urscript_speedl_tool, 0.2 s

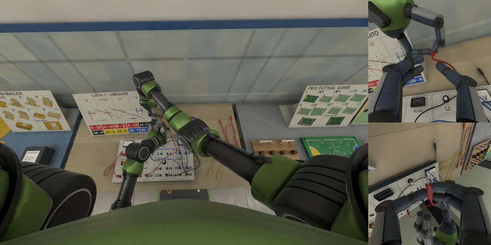R -123 695 405, 53 80 -29, 83 -55 -1, 6, tips 0 -12 128, 12 11 130, -12 12 130. L -136 679 354, -8 44 89, 93 35 -9, 23, tips 0 21 145, 12 -19 146, -12 -19 146. Base. Head 0 62. Camera 905, 0 88 47, 100 0 0

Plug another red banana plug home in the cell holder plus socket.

speedl(in_tool([0.000, 0.000, 0.000, 0.00, 0.00, 0.00]), a=5) # right
rq_move(255) # right
set_thumb([0.000, 0.000, 0.000]) # right
set_index([0.000, 0.000, 0.000]) # right
set_middle([0.000, 0.000, 0.000]) # right
speedl(in_tool([0.000, 0.000, 0.000, 0.00, 0.00, 0.00]), a=5) # left
rq_move(208) # left
set_thumb([0.000, 0.000, 0.000]) # left
set_index([0.000, 0.000, 0.000]) # left
set_middle([0.000, 0.000, 0.000]) # left
set_base([0.000, 0.000, 0.00])
set_head([0.00, 0.00])
